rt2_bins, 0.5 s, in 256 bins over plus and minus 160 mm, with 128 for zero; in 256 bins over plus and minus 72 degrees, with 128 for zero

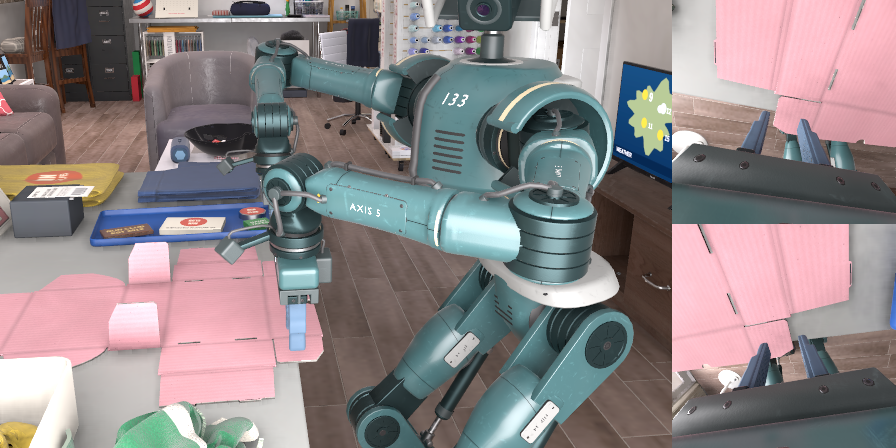R 370 -106 43, 2 12 -99, -17 -98 -12, 40. L 430 245 44, -2 -12 -99, -17 -98 12, 40. Base. Camera 649 1105 485, -29 -90 -32, -95 31 0

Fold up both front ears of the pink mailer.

0 132 136 103 128 129 129 162 126 122 103 129 128 129 163 128 128 128
